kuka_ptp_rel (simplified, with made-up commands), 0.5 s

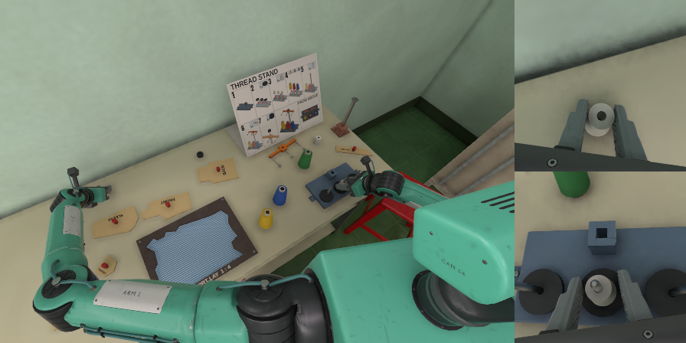R joints 23 50 -47 127 -146 64 28, 508 -171 50, 52 34 -78, 54 -84 -1, 39. L joints 47 73 -68 53 -50 34 -55, 618 770 28, 67 -7 -74, -11 -99 0, 27. Torso joints 651. Base. Camera 51 298 913, 54 -13 -83, -16 -99 5

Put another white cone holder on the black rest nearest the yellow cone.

R: PTP_REL {A1 2.58, A2 0.39, A3 1.41, A4 2.49, A5 3.01, A6 3.74, A7 0.56}
L: PTP_REL {A1 3.20, A2 4.37, A3 -2.09, A4 8.87, A5 -6.06, A6 -0.88, A7 8.63}
L: GRIP(21.0)
